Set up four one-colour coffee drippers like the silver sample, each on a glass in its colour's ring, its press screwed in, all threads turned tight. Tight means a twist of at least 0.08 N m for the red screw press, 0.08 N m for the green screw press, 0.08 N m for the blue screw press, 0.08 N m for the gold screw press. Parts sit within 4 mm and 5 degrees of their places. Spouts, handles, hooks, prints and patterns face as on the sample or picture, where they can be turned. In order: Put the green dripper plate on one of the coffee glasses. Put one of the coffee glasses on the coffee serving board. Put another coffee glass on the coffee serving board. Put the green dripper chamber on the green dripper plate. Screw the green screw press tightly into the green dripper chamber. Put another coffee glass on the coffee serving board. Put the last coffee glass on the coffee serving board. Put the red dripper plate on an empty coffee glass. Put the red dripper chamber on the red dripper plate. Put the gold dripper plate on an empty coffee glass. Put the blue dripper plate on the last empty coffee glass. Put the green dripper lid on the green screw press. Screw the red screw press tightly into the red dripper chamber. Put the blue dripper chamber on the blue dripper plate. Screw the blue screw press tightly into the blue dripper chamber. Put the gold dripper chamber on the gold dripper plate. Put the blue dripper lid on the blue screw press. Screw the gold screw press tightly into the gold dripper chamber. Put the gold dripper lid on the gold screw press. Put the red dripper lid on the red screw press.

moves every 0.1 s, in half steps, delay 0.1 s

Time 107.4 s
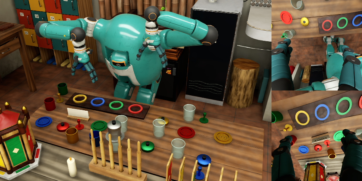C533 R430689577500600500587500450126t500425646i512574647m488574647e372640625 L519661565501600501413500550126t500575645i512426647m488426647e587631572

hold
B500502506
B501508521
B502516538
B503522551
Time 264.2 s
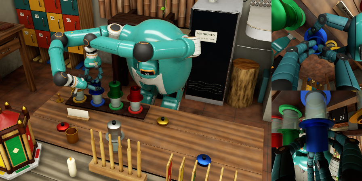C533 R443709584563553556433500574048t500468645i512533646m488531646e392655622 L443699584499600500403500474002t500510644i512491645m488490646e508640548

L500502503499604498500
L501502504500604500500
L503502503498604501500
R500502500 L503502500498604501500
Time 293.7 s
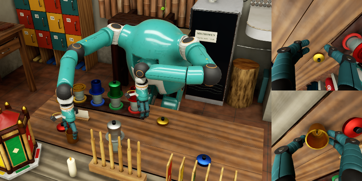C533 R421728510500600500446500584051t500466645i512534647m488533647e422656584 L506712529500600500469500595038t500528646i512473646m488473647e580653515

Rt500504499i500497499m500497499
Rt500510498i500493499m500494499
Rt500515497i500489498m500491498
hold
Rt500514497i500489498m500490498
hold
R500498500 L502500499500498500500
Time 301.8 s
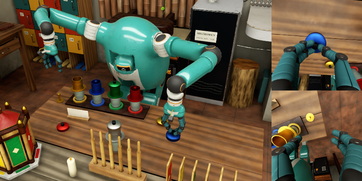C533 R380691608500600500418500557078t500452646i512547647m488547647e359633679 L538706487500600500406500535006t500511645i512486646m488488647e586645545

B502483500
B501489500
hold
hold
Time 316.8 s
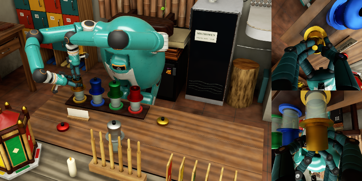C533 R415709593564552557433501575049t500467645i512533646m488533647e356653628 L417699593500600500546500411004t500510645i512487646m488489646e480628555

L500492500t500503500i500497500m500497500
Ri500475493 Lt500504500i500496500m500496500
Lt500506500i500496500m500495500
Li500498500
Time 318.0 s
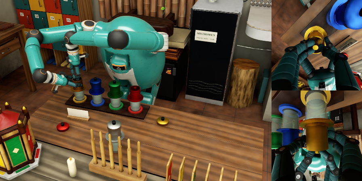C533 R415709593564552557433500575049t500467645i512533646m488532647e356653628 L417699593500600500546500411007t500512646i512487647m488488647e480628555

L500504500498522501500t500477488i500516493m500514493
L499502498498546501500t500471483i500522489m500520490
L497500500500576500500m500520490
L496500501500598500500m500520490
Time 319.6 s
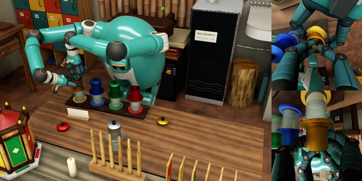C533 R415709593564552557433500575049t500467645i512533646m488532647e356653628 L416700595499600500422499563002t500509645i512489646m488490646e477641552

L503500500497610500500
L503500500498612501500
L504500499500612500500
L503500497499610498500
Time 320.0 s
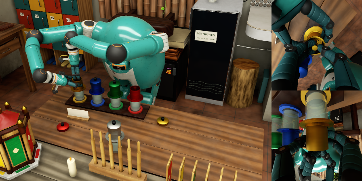C533 R415709593564552557433500575049t500467645i512533646m488532647e356653628 L416700595499600500494500600002t500509645i512489646m488490646e477644552

L503500497497610500500
L503500497498612501500
L502500496500612500500
L502500496500610500500
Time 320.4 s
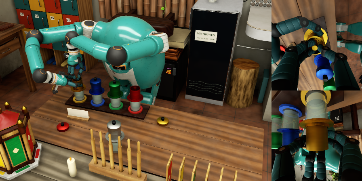C533 R415709593564552557433500575049t500467645i512533646m488532647e356653628 L417700595499600500570501572002t500509645i512489646m488490646e477647551

L500500497498610501500
L499500496497612500500
L499500496499612498500
L497500497500604500500
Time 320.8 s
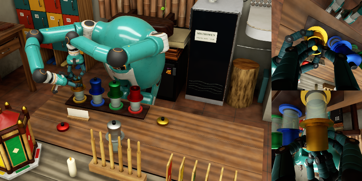C533 R415709593564552557433500575049t500467645i512533646m488532647e356653628 L417700594499600500600501496002t500509645i512489646m488490646e478649551

L499500498500564500500
L498500501500524500500
L498500501
hold
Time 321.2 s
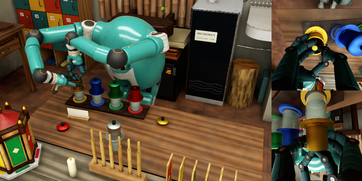C533 R415709593564552557433501575049t500467645i512533646m488533647e356653628 L417700594500600500591501458002t500509645i512489646m488490646e478650550

R500504500 Lt500480489i500516493m500515493
L500498500t500493497i500506498m500505498
L500496500t500501500i500499500m500499500
L500492500t500502500i500498500m500498500
L500490500500496500500t500503500i500497500m500497500
L498492501500484500500t500503499i500497499m500497499
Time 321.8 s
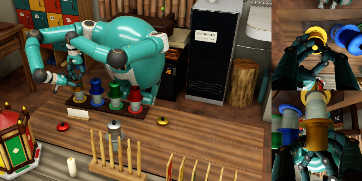C533 R415709593564552557433501575049t500467645i512533646m488532647e356653628 L417699594499600500591501459008t500512645i512487647m488487646e478650550

L500496500500466500500t500506500i500496500m500496500
L501500502500436500500m500496500e503486500
L500500503500410500500i500499501m500498501
L500500503502398499500
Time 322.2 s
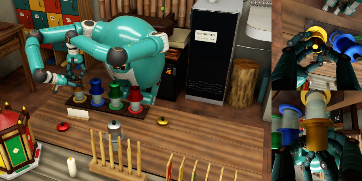C533 R415709593564552557433500575049t500467645i512533646m488532647e356653628 L417698594499600500600501494017t500517645i512483646m488483646e478648551

L500502503503396500500
L498500501501396502500
L498500501500396500500
L497500503502396499500
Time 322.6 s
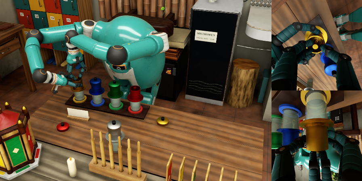C533 R415709593564552557433500575049t500467645i512533646m488532647e356653627 L417698595499600500576501565018t500518645i512483647m488483647e478646551

L497500503503396500500
L498500501501396502500
L497500500500396500500
L496500501502394499500e497484505
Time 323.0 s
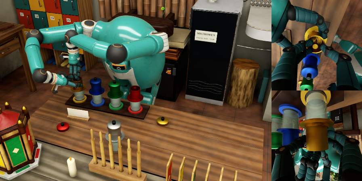C533 R415709593564552557433500575049t500467645i512533646m488532647e356653627 L417698595499600500508500600018t500518645i512483647m488483647e477644552

Re500498500 L496500501503394500500
L497500497501396502500
L497498497500396500500
L499504498502396499500
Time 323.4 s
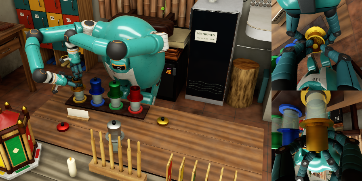C533 R415709593564552557433501575049t500467645i512533646m488532646e356652627 L416698595499600500435500576017t500518645i512483647m488483647e478640553

L496500498503396500500
L497500497501396502500
L499500496500396500500
L500500497502396499500
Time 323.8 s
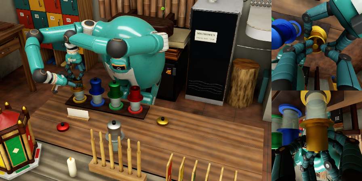C533 R415709593564552557433500574049t500467645i512533646m488532647e356653627 L415698594499600500400499507017t500518645i512483647m488483647e478638553

L500500497503394500500
L502500496501394502500
L502500496500396500500
L503500497502396499500
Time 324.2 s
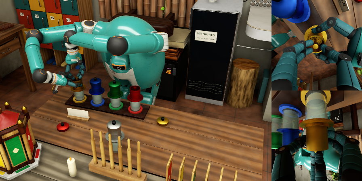C533 R415709593564552557433500574049t500467645i512533646m488532647e356653627 L416698594499600500425499434017t500518645i512483647m488483647e479634553

L502500499503404500500e504480505
L502500499501440502500
L500500500500478500500
Rt500530490m500474492 L500500500
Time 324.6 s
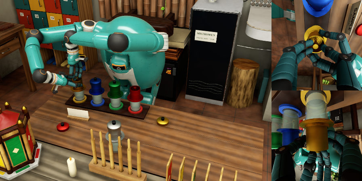C533 R415709593564552557433500575049t500467645i512533646m488532647e356653627 L416698593499600500471499404017t500518645i512483647m488483647e479631554

hold
Lt500496500i500505499m500504500
L500504500i500506499m500505500
L500508500t500495500i500506500m500505500
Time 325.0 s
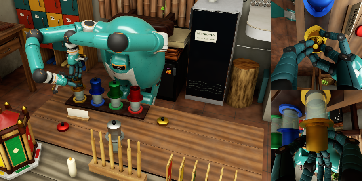C533 R415709593564552557433500575049t500467645i512533646m488532646e356653627 L416698593499600500471500404014t500516645i512485647m488484647e479631554

L500508500t500495500i500505500m500505500
L500506500t500495500i500499500m500505500
L500506500t500499500i500502500m500501500
L500506500500504500500t500490495i500510496m500508496
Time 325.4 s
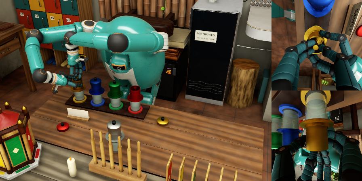C533 R415709593564552557433500575049t500467645i512533646m488532646e356653627 L416699593499600500471500404007t500512646i512488647m488489647e479631554

L500504500500522500500t500480489i500519492m500516492
L497502500500546500500t500473483i500523488m500521489
L497502500500572500500t500476486i500519490m500518491
L497500503497594500500t500482490i500515493m500513494
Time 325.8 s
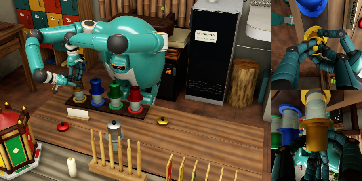C533 R415709593564552557433500575049t500467645i512533646m488532646e356653627 L416700593499600500449500414002t500510644i512491646m488491645e479633554

L498500504497604500500t500482491
L498500504498604501500
L498500504500604500500
L500500503499606498500t500479489i500517492m500516493
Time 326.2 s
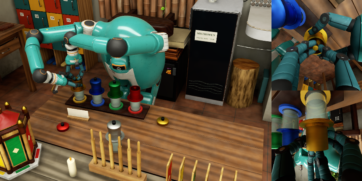C533 R415709593564552557433500574049t500467645i512533646m488532646e356653627 L416700594499600500404499473002t500511644i512491646m488491646e478637553

L500500503498606501500t500480490i500516493m500514494
L500500503498604501500t500478488i500518492m500516493
L501500504498604501500t500475485i500520490m500518491
L503502503499606498500t500476486i500519490
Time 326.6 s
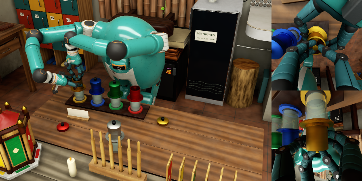C533 R415709593564552557433500575049t500467645i512533646m488532646e356653627 L416700595499600500413500549002t500510644i512491646m488491646e477640553

L503500503499606498500t500481490i500516493m500515494e502504499
L503500500500606500500t500478488i500518491m500516492
L503502500498606501500t500476486i500520490m500519491
L504502502498604501500t500478488i500518491m500517492
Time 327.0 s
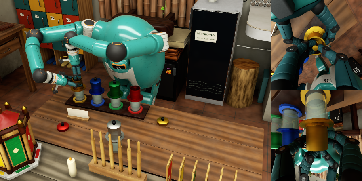C533 R415709593564552557433501574049t500467645i512533646m488532646e356652627 L416700595500600500475500597002t500510644i512491646m488491646e477642552

L503500500500604500500t500482491i500515493m500513494
L503500497500606500500t500480489i500517492m500516493
L503500497500606500500t500477487i500519490m500518492
L503500497497604500500t500482491i500515493m500514494
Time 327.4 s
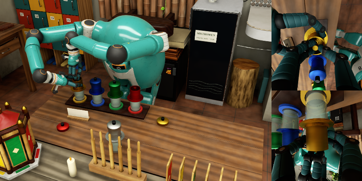C533 R415709593564552557433500574049t500467645i512533646m488532646e356652627 L417700595499600500551500586002t500510644i512491646m488491646e478645551

L503500497497604500500t500479489i500517492m500516493
L502502496500606500500t500480489m500515493
L502502496500606500500t500481490i500516492
L500500497497604500500t500482491i500515493m500514494
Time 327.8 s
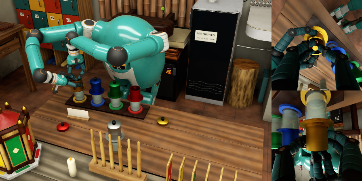C533 R415709593564552557433500575049t500467645i512533646m488532646e356652627 L417700594499600500597501525002t500510644i512491646m488491646e478647551

L500500497497604500500t500479489i500517492m500516493
L497502497499598498500t500480489m500515493
L499502498500562500500t500482491i500515493m500514494
L499500498500522500500
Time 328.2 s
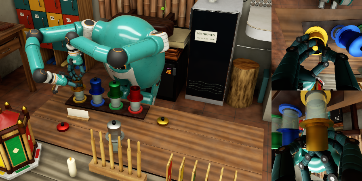C533 R415709593564552557433500574049t500467645i512533646m488532646e356652627 L417700594499600500589500454002t500510644i512491646m488490646e478649551

hold
hold
L500498500t500486494i500512495m500510496
L500494500t500495498i500504499m500504499
L500490500t500501500i500499500m500499500
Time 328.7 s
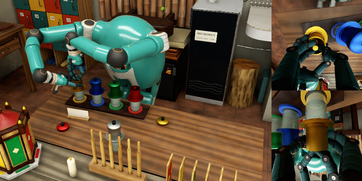C533 R415709593564552557433500574049t500467645i512533646m488532646e356652627 L417700594499600500587501451003t500511645i512491646m488490646e478649551

L500488500500498500500t500502500i500498500m500498500
L500490500500486500500t500503499i500497499m500497499
L500494500500466500500t500503499i500497499m500497499
L501498502500434500500i500497499
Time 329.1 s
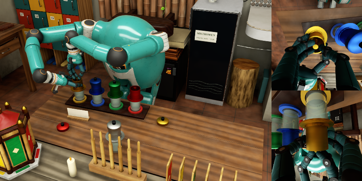C533 R415709593564552557433501574049t500467645i512533646m488532646e356652627 L417698594499600500591500458009t500514645i512487647m488487646e478648551

L501500502503408500500
L500502503503398500500i500498500m500499500
L500502503502394499500t500502501m500498501
L498500504500394500500i500498501
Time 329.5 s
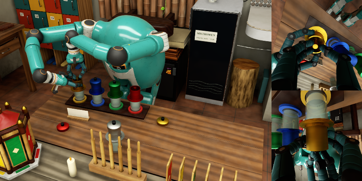C533 R415709593564552557433500574049t500467645i512533646m488532646e356652627 L417698594499600500597500524013t500516644i512485646m488485646e478647551

L497500503501394502500t500502501e501482502
L497500503501394502500
L498500501502394499500
L496500501503394500500
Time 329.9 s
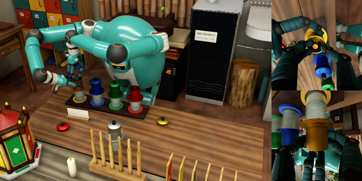C533 R415709593564552557433500574049t500467645i512533646m488532646e356652627 L417698595499600500551501586017t500517645i512483647m488484647e478644551

L496500501503394500500
L497500500502394499500
L497500500500394500500
L496500498500394500500
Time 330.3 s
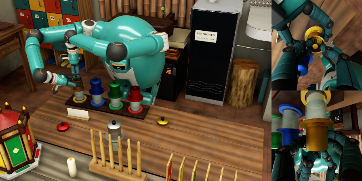C533 R415709593564552557433500574049t500467645i512533646m488532646e356652627 L416698595500600500474500596017t500517645i512483647m488484647e477642552

L497500497501394502500
L497500497503394500500e501478504
L499500498503394500500
L497500497500394500500
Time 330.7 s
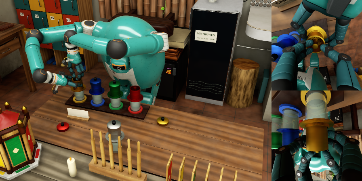C533 R415709593564552557433500574049t500467645i512533646m488532646e356653627 L416698595499600500413499548017t500517645i512483647m488484647e478638553

L499500496500394500500
L499500496502394499500
L500500497503394500500
L500500497501394502500
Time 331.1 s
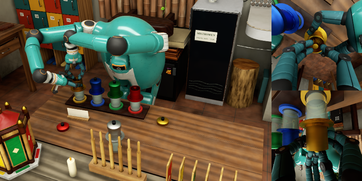C533 R415709593564552557433500575049t500467645i512533646m488532646e356653627 L415698594500600500404500471017t500517645i512483647m488484647e478635554

L502500496500394500500
L503500497502394499500
L502500499503400500500
L500500500501438502500
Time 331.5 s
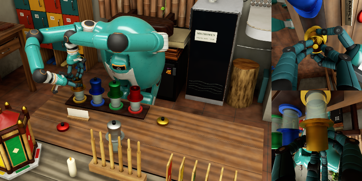C533 R415709593564552557433501575049t500467645i512533646m488532646e356653627 L416698593500600500453500412017t500517645i512483647m488484647e479631554

L500500500500478500500
L500500500
hold
Lt500496500i500505500m500504500
L500504500t500495500i500506500m500505500
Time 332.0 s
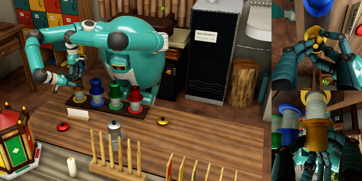C533 R415709593564552557433500575049t500467645i512533646m488532646e356653627 L416698593499600500470500404017t500517645i512483647m488484647e479630555

L500508500m500505500
L500508500t500495500i500506500m500505500
L500506500t500501500i500501500m500503500
L500506500t500490495i500509496m500508496
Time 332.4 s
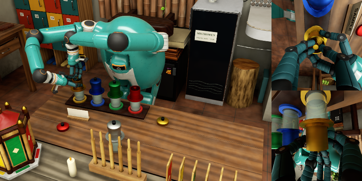C533 R415709593564552557433500575049t500467645i512533646m488532646e356653627 L416699593499600500470500405008t500513646i512488647m488488647e479630555

L500506500500504500500t500480489i500516492m500515492
L499504498500522500500t500472484i500522489m500521489
L497502500500544500500
L498502501499572498500
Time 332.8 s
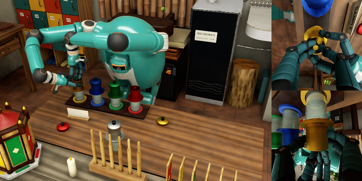C533 R415709593564552557433500575049t500467645i512533646m488532646e356653627 L416700593499600500464500407003t500511644i512490646m488491645e479631554

L497502503499594498500t500480489i500516492m500515493
L497502503498604501500e494512499
L500502503498604501500t500478488i500518491m500517492
L500502503498604501500t500475486i500520490m500519491
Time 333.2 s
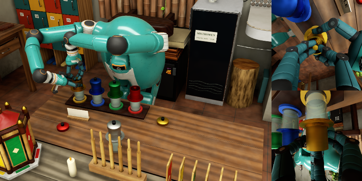C533 R415709593564552557433500575049t500467645i512533646m488532646e356653627 L416700594500600500415500447002t500510644i512491646m488491645e478634554

L500502503499606498500
L500502503499606498500
L501502504498604501500
L503502503498604501500
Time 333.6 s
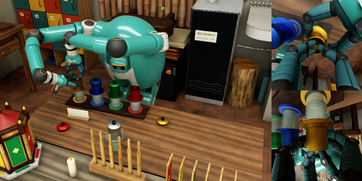C533 R415709593564552557433500575049t500467645i512533646m488532646e356652627 L416700594500600500403500523002t500510644i512491646m488491645e478638553

L503502503498604501500
L503502503500604500500
L504502502499606498500
L503502500498606501500
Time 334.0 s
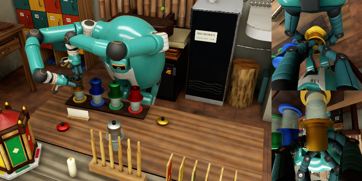C533 R415709593564552557433500574049t500467645i512533646m488532646e356652627 L416700595499600500447500585002t500510644i512491646m488491645e477641552

L503502500498604501500
L504502499500604500500
L504502499500604500500
L503502497498604501500
